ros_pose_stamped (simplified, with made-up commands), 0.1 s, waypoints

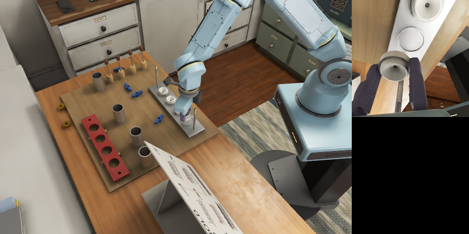R 560 28 953, 1 1 -100, -49 -87 -1, 40. Camera 640 693 1703, -4 -64 -76, -100 7 -2
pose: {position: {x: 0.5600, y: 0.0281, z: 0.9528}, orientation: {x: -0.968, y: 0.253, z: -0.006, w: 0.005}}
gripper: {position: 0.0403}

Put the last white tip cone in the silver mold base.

pose: {position: {x: 0.5533, y: 0.0162, z: 0.9357}, orientation: {x: -0.971, y: 0.239, z: -0.005, w: 0.002}}
gripper: {position: 0.0306}
